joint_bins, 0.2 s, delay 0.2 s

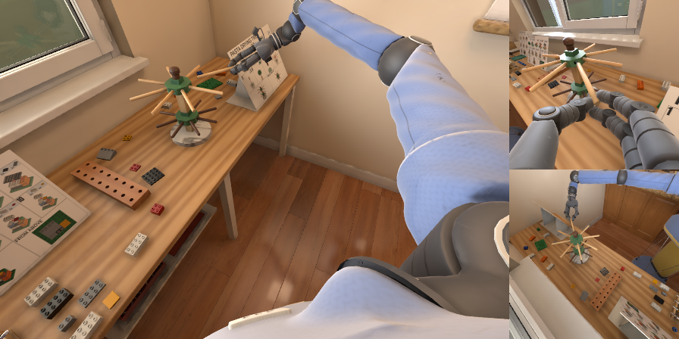R joints 83 45 -75 56 -67 47 131, 1002 -332 248, 17 87 -47, 95 -27 -16, 0, tips 0 -11 176, 15 13 178, -15 2 174. Torso joints 583. Base. Camera 129 -39 685, 59 -26 -76, -40 -91 0

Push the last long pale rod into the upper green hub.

127 128 129 129 129 127 129 0 128 128 128 128 128 128 128 128 128 128 128 128 128
